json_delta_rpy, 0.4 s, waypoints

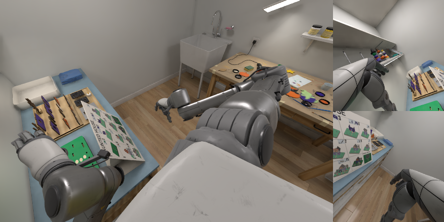R 384 -492 982, 2 0 -100, 96 -29 2, 74, tips 9 -10 133, 17 112 134, 7 47 80, -11 43 72. L 492 -39 1201, 68 0 -74, -74 0 -68, 104, tips 9 10 133, 25 -112 135, 6 -113 135, -11 -113 131. Base. Head -58 47. Camera 95 -71 1570, 36 -58 -73, -85 -53 0

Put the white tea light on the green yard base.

{"right": {"position": {"x": -4.6, "y": -1.0, "z": -2.4}, "rotation": {"roll": -0.1, "pitch": 1.2, "yaw": -1.0}, "thumb": {"thumb_x": 0.0, "thumb_y": 0.2, "thumb_z": 0.1}, "index": {"index_x": 0.8, "index_y": 0.1, "index_z": 0.0}, "middle": {"middle_x": 0.0, "middle_y": 0.0, "middle_z": -0.1}, "ring": {"ring_x": 0.0, "ring_y": 0.0, "ring_z": -0.1}}, "left": {"position": {"x": 0.2, "y": 0.0, "z": 0.1}}}
